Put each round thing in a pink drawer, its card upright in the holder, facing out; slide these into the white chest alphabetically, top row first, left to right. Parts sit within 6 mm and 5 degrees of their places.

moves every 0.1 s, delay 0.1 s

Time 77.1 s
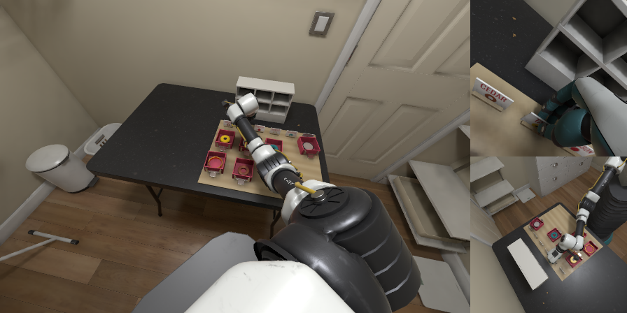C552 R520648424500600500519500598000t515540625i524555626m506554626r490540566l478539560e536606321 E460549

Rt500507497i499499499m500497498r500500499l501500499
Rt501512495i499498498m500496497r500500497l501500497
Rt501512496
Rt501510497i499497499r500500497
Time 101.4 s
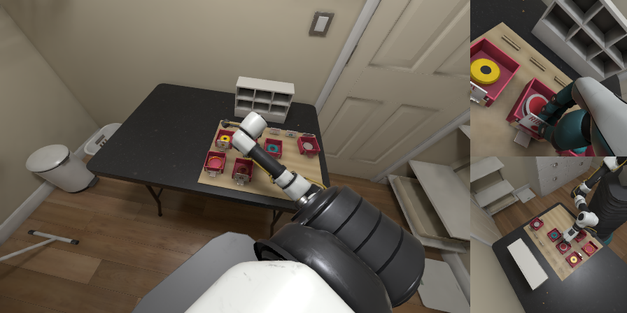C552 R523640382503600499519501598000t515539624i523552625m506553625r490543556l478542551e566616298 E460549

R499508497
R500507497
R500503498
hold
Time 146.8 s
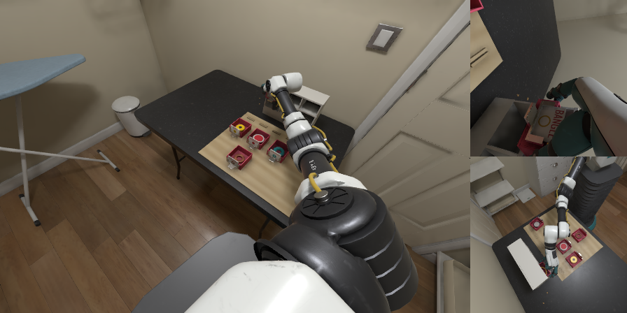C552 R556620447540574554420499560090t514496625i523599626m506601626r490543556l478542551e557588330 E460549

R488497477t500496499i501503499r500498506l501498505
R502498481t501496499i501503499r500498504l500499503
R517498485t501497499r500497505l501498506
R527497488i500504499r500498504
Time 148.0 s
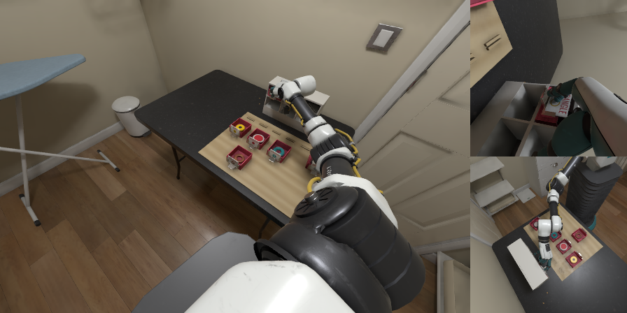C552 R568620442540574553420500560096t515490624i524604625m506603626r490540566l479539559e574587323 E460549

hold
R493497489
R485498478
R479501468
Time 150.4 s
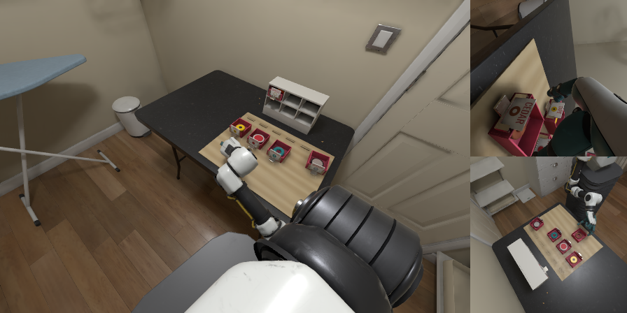C552 R508637363540576551421500562096t515490624i524604625m506603626r490540566l479539559e551630266 E460549

hold
hold
hold
R498499500
hold
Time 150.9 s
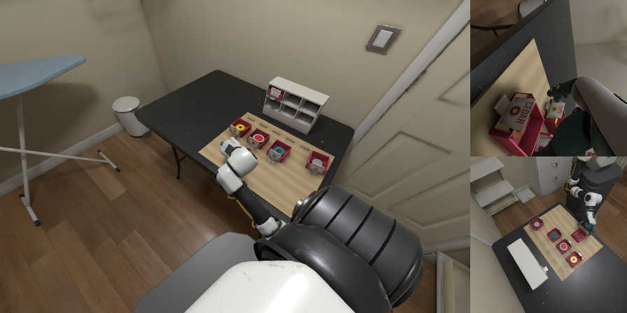C552 R508637363540576551421500562096t515490624i524604625m506603626r490540566l479539559e551630266 E460549

hold
hold
R499507501500501500500
R498516502
R498521501
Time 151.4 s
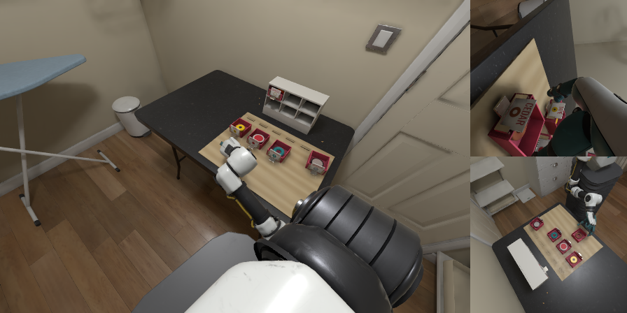C552 R508639363540576550422500562096t515490624i524604625m506603626r490540566l479539559e550630266 E460549

R499521500
R500518499
R500513499
R499506499500500500500
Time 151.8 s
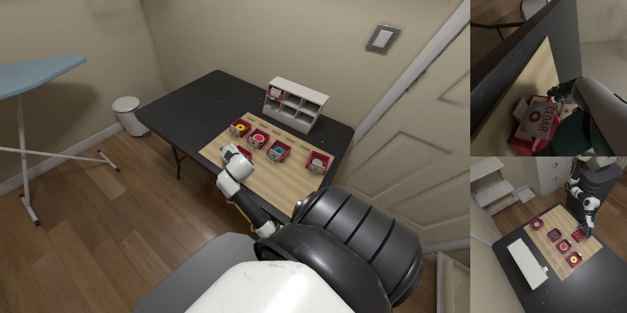C552 R508648364540576550422500563096t515490624i524604625m506603626r490540566l479539559e550630263 E460549

hold
hold
Rt500508500i500495500m500495499
Rt500514500i500489500m500489499
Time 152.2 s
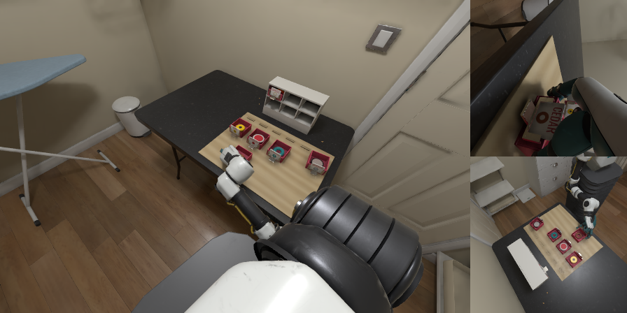C552 R508650364540577550422500563096t515490624i524604625m506603626r490540566l479539559e550630262 E460549

Rt500513500m500489500
Rt500501500i500504498m501500500
Rt500507502i500504501m500499501r500500499l500500499
Rt500515502i499499502m500494500r500500497l501500497
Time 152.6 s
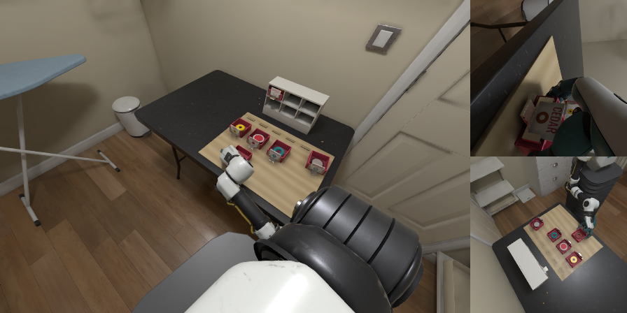C552 R508650364540577550422500563084t515499624i524599625m506597625r490540566l479539559e550630262 E460549

Rt500521501i499491503m500490500
Rm500489500r500500497
Rt501520500i499489502m500488500r500500497l501500497
hold
Rr500500497
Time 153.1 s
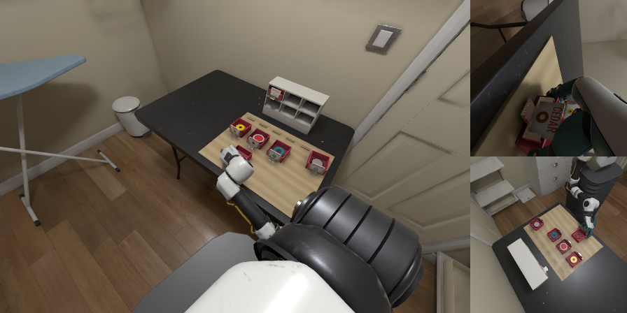C552 R508650364540577550422500563081t515502625i524600626m506596626r491540562l479539556e550630262 E460549

Ri500492501r499500497l500500498
hold
R500492500
R500480501m500488499r500501498l500501499
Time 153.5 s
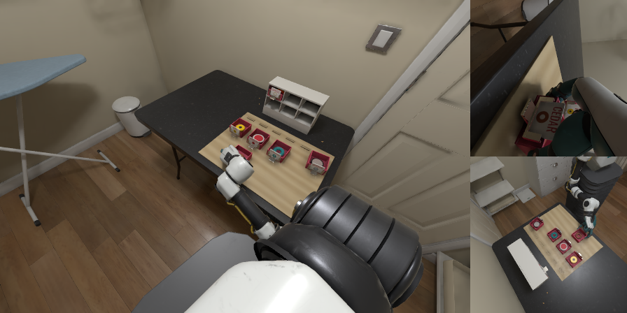C552 R508650364540577550422500563080t515502625i524597626m506596626r490540559l479539553e550630262 E460549

R502471511500499500500
R505469527500498500500
R508472540500496500500t499520500r500501499l500501499
R510476546500495500500
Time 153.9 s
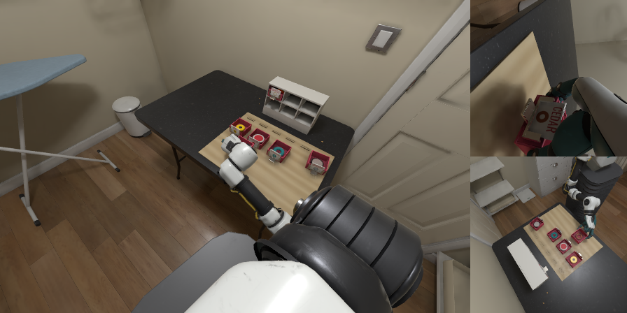C552 R510639372539577551421500561079t516502625i524597626m506596626r490541557l479540552e554629273 E460549

R511478547500496500500
R510478546500496500500r499502499l500501499
R510477547501495500500
R510479546501495500500
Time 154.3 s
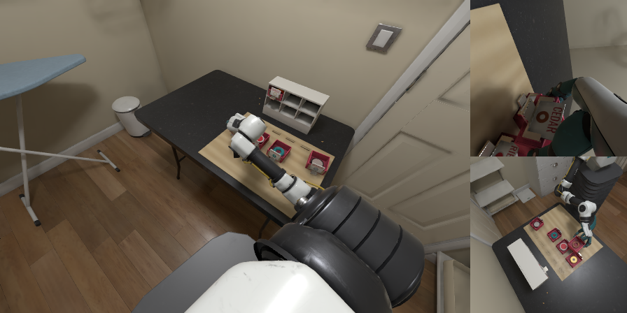C552 R514630393536577553417501555079t516502625i524597626m506596625r490542556l478541551e566617296 E460549

R510479547500495500500
R510479546500495500500
R509480541501496500500
R507484531501497500500
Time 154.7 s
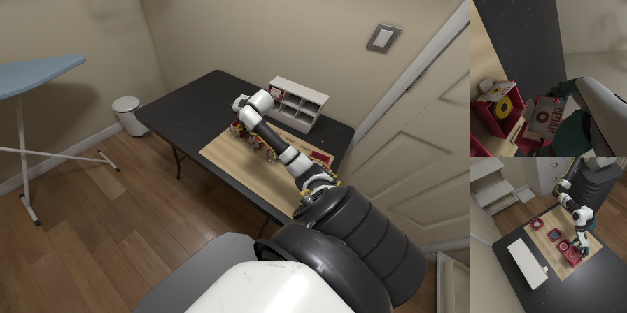C552 R519622414532577555413501549079t516502625i524597626m506596625r490543556l478542551e566606311 E460549

R504489519501498500500
R501494507
hold
hold
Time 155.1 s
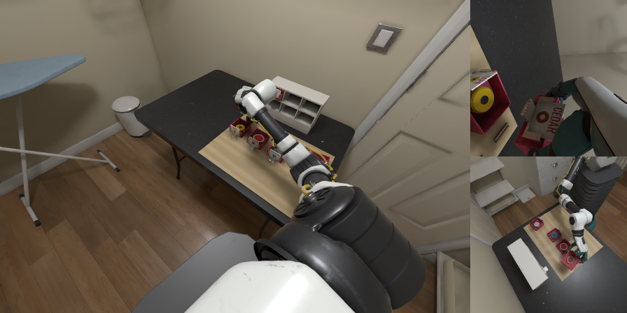C552 R520618421531577556412501547079t516502625i524597626m506596625r490543556l478542551e563603317 E460549

hold
hold
B499499495
B497496481
B494492464
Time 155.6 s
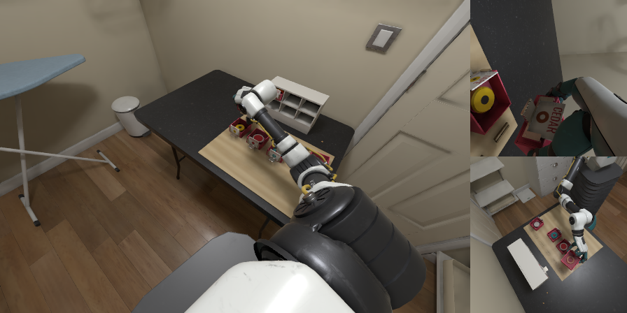C552 R520619421531577556412501547079t516502625i524597626m506596625r490543556l478542551e563603317 E460549

B492490452
B492490451
B493492461
B496495478
